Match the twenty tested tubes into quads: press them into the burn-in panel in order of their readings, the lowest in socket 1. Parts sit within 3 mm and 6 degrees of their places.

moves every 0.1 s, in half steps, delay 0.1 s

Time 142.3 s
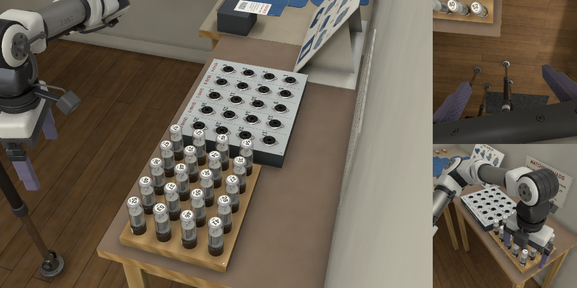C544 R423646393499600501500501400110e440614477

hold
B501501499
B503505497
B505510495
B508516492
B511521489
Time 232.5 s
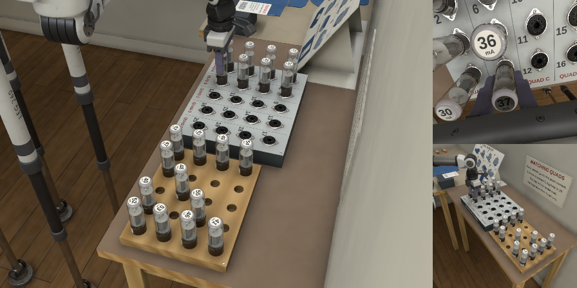C544 R501693527500600500471500404029e439637593

hold
R498498500500500502513
R498500500
hold
hold
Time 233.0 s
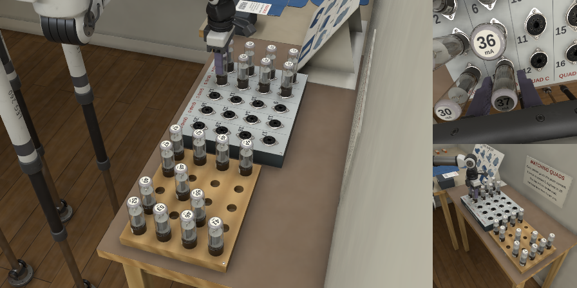C544 R501692527500600500470500404042e439637593

hold
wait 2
R500478498
R500454498
R500420498500498498500
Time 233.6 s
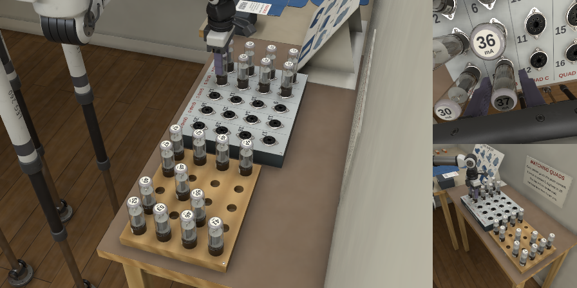C544 R501691527500600500470499404042e440637593

R499402494
R489402472500496500500
R478420441500496502500
R466452413500494502500
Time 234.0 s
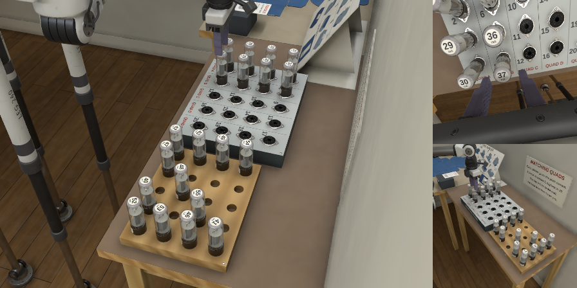C544 R500674525501600500472500404042e440627591

R459482397500494500500
R456502391500494500500
R456510391498494502500e565468450
R456514391498492502500
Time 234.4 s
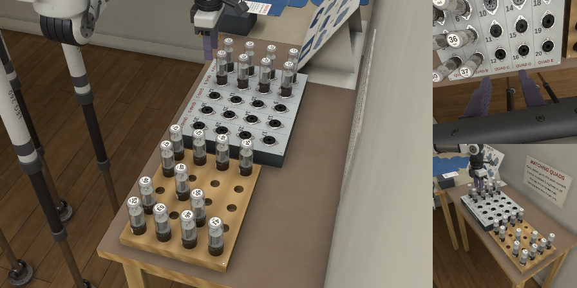C544 R493668506500600501476501403042e451620585

R454514391498492500500
R456512391500492500500
R456512391500492500500e583488417
R456514391498492502500e585504409
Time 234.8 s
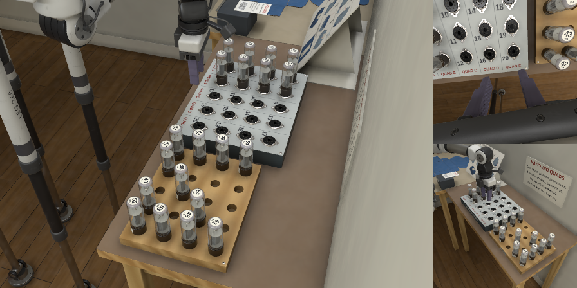C544 R485670484500600501481501402042e466613572

R456514391498494502500e578500402
R456512391498494500500e574502391
R456512391498492500500e571514382
R454514391498492500500e560510378
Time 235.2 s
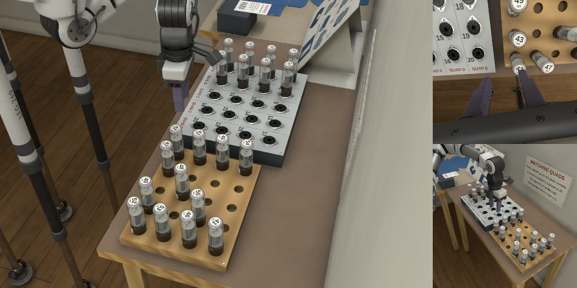C544 R476673462500600501486501401042e482612552

R456514393498494500500e542494375
R456512391498494500500e536506374
R456512393498494500500e532526372
R458518393498494502500
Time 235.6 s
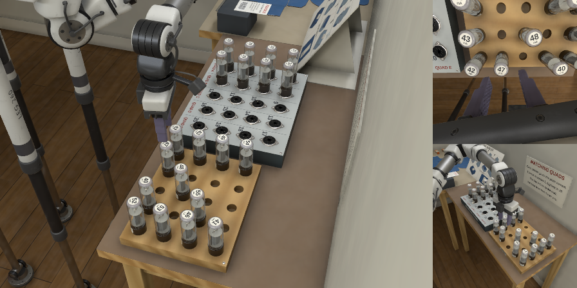C544 R468676441500600500491500400042e493613527

R459520399
R469524422498496500500
R480526450
R492522476
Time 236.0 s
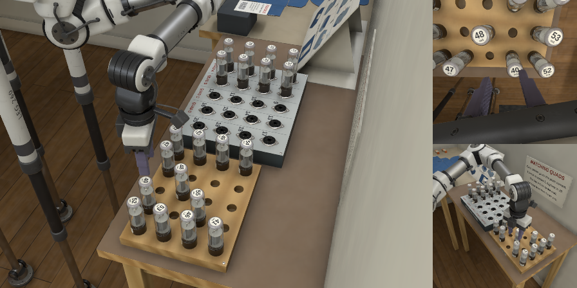C544 R460680421500600500494500400042e496617504

hold
R500504500
hold
hold
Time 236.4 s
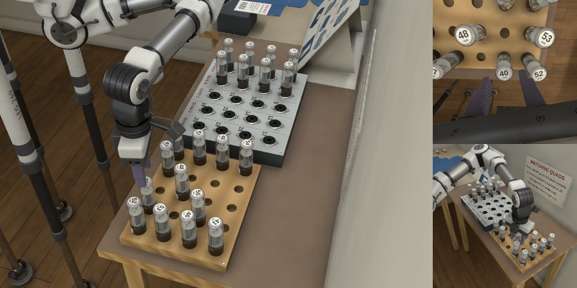C544 R459683418500600500495500400042e496618500

hold
R502518502
R504538503
R504556501
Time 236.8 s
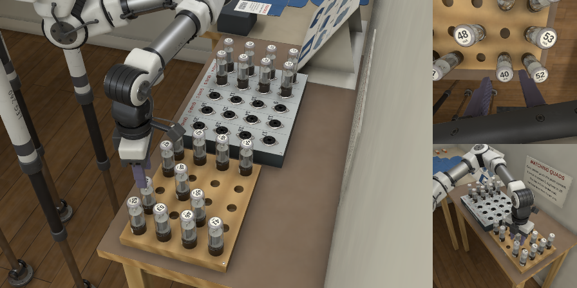C544 R459685418500600500495500400042e496618500

R502562500
R500560500
R500550500500500500479
R500530500
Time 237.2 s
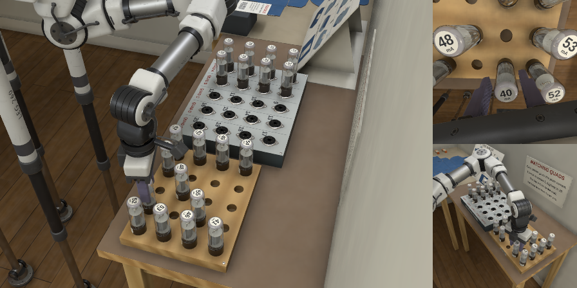C544 R460697418500600500495500400042e497624500

R500514500
R500504500
hold
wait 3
R500480500500500500490
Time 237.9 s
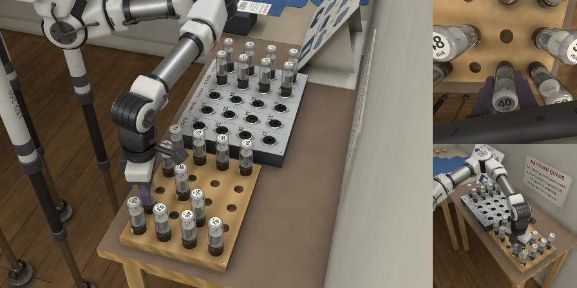C544 R459699418500600500495500400029e498626499

R500452500
R500416500
R500394500
R498380498500502500500
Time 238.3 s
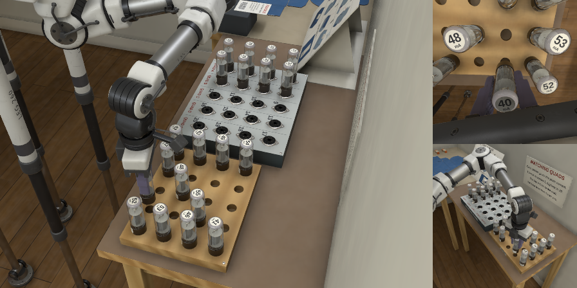C544 R460688418500600500495500400029e497622500

R502380500500504500500
R514388513500506500500
R531402532502506500500
R556434554502506500500
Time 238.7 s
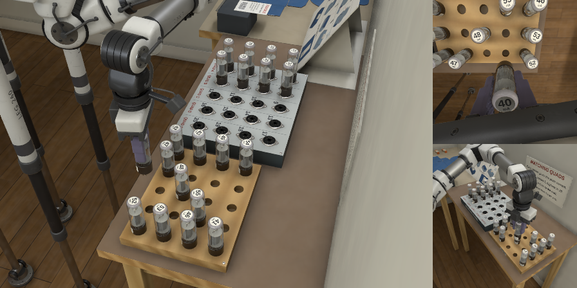C544 R461665420500600499492499400029e494612503

R575466570502506500500
R588494580500506500500
R591504585500506498500
R589510584502506498500
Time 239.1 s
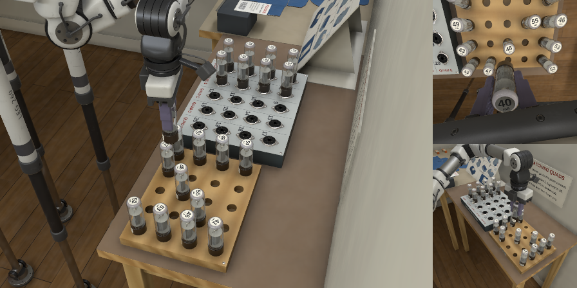C544 R476659434500600499487499401029e494612519

R589510584502508498500
R589510582502508500500
R589508582500508500500
R589508582500508500500e473508574
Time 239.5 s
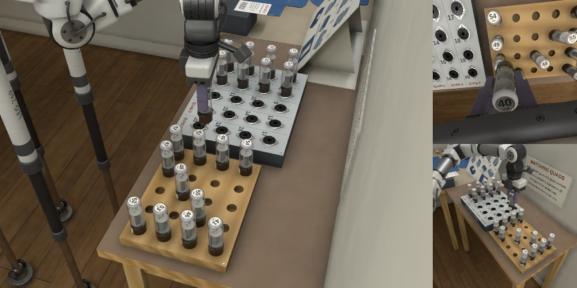C544 R493660451500600500482500402029e491619538

R589508584500506498500e466490569
R589508584502506498500e467492559
R587510584502506498500
R589510582500508498500
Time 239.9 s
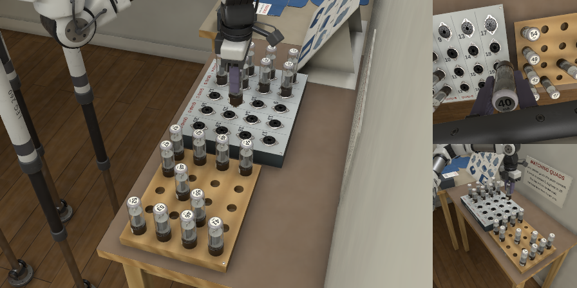C544 R511662468499600500477500403029e485620552

R589510582500506498500
R589512582500506498500
R585520582502506498500
R580538577
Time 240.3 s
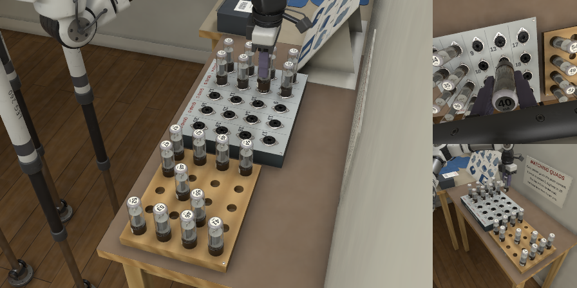C544 R528665485500600499473499404029e482624559

R570556567502504498500
R547562543
R523556520
R506536503
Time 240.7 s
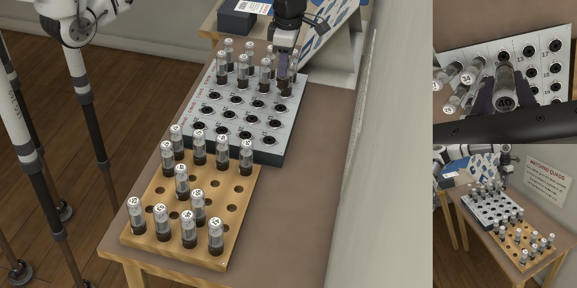C544 R540675496500600500471500404029e480630563

R500518500
hold
hold
hold
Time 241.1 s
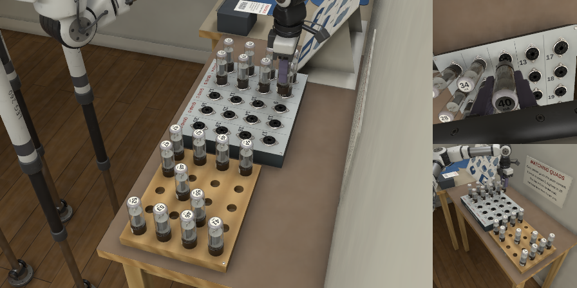C544 R540679497500600500471500404029e480632563

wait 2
R500518500
R498536500
R498548500
R500546500
R500536500
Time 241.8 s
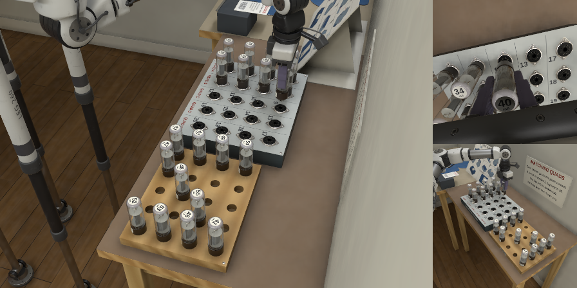C544 R540685497500600500471500404029e480635564

R500522500
R500516500
R500514500
hold
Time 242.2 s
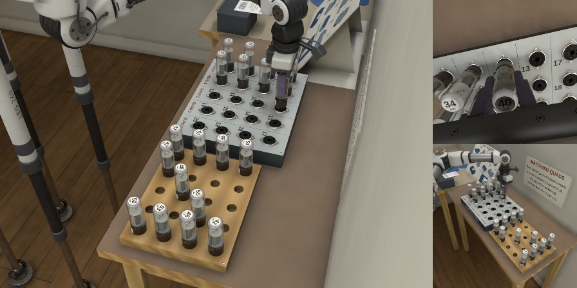C544 R540690496500600500471500404029e480638564

R500502500
hold
hold
R500510500
R500520500
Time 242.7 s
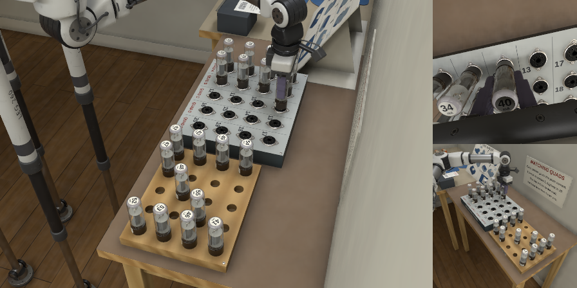C544 R540691496500600500471500404029e480638564

R500524500
R500522500
R500524500
R498522500
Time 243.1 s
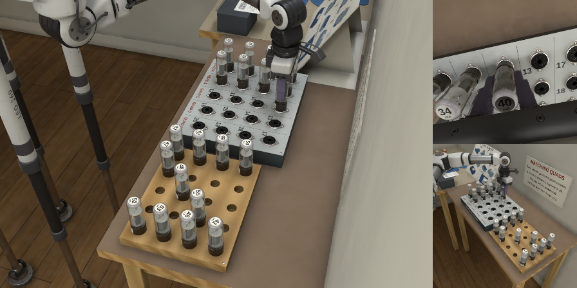C544 R540693497501600500471500404029e480639564

R498510500
R498496500
R498494500
hold
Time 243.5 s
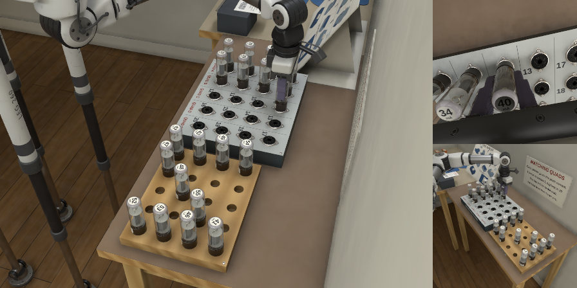C544 R540693497500600500471500404029e480639564

hold
R498496500500500500513
R498500500
hold
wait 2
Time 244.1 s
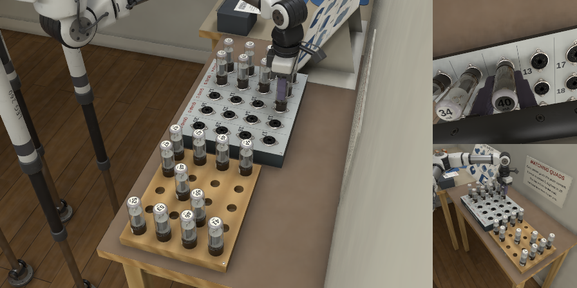C544 R540693497500600500471500404029e480639564

hold
R500500500
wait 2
R500478500
R500454498
R500422498500502500500
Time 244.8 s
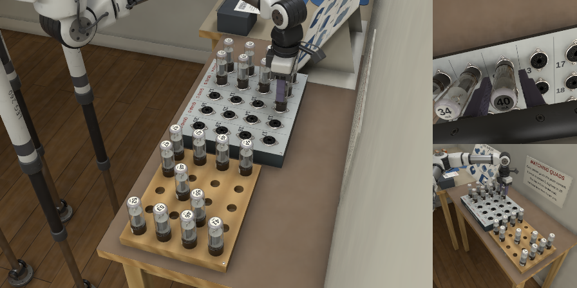C544 R540692497500600500471500404042e480639564

R497404493500504500500
R487402471500508500500
R475418445500510502500
R464452417502512502500
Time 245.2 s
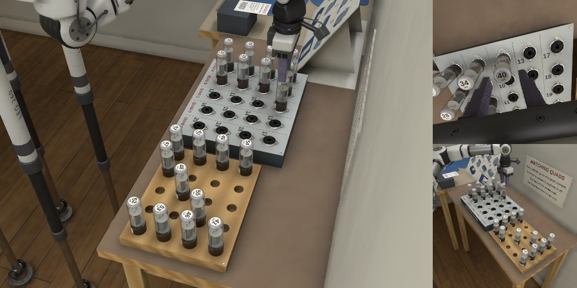C544 R539674495501600500468500405042e480630562

R458480401500512500500
R453502394500514500500
R453510394500514500500
R453514394500516500500
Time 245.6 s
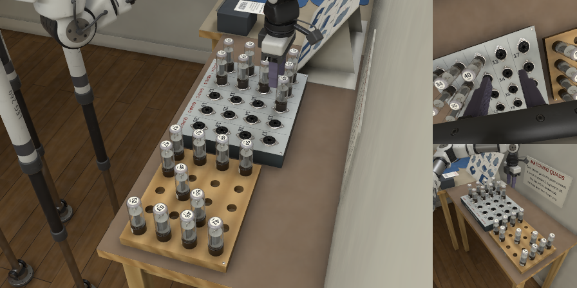C544 R531668477500600500460500408042e486626553

R454514393500518500500
R454512393498518502500
R454512393498518502500
R453514394498518500500
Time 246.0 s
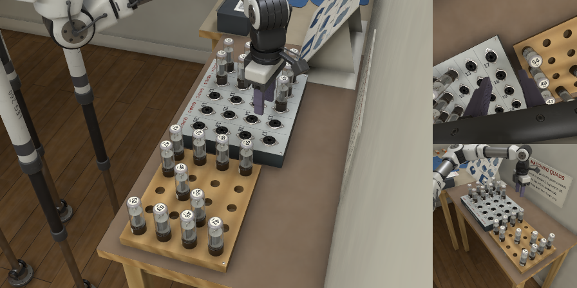C544 R523671455500600500450500414042e493625539

R453514394500518500500
R453512394500516500500
R453512394500516500500
R453512394498516500500
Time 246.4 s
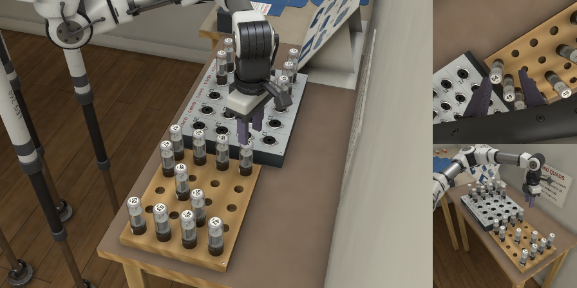C544 R514674434500600500440500420042e497626522

R453512394498516500500
R453514394498514500500
R453514394500514500500
R455516395500512500500
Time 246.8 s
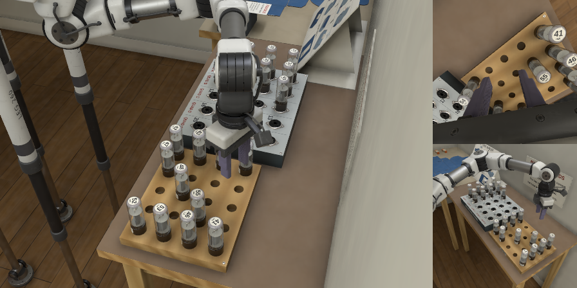C544 R505676413500600500431500427042e498627502

R458520401498512498500
R468526425498508498500
R480526452
R492520478
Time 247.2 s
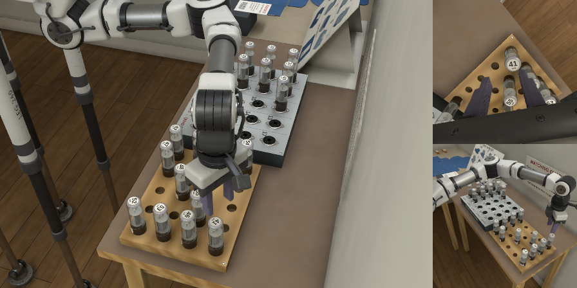C544 R497680394500600500426500433042e495629483

R495512491498502500500
hold
hold
hold
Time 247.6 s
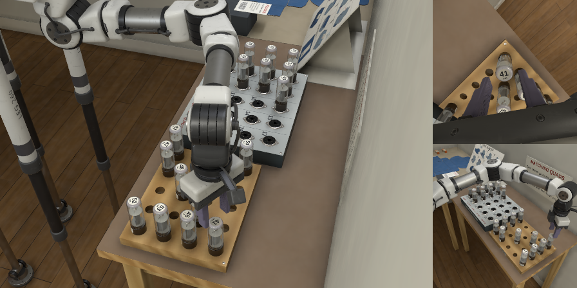C544 R495683391500600500425500434042e495630481

R502518500
R504538501
R504558503
R502562502
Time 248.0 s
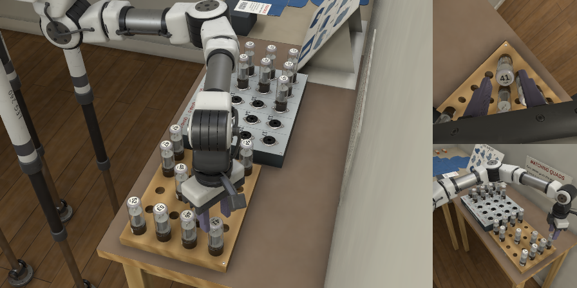C544 R496688391500600500425500434042e495632481

R500560500
R500550500500500500479
R500532500
R500514500
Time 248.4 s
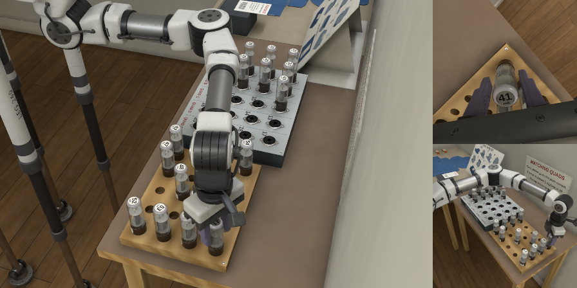C544 R496699391500600500425500434042e496637481

R500504500
hold
hold
hold
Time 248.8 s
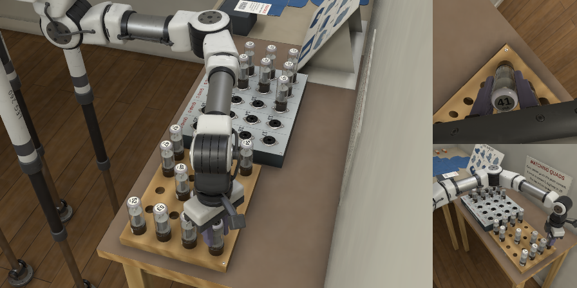C544 R496700391500600500425500434029e496638481

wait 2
R500478500
R500450500
R500414500500498500500
R500390500
R498378500500494500500
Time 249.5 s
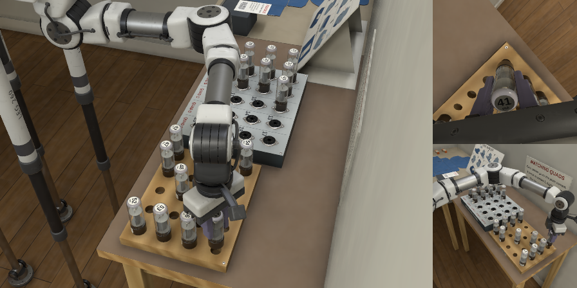C544 R496691391500600500425500433029e496634481

R499380506500492500500
R507394532502490500500
R517414564502488502500
R526446594500486502500e518482586
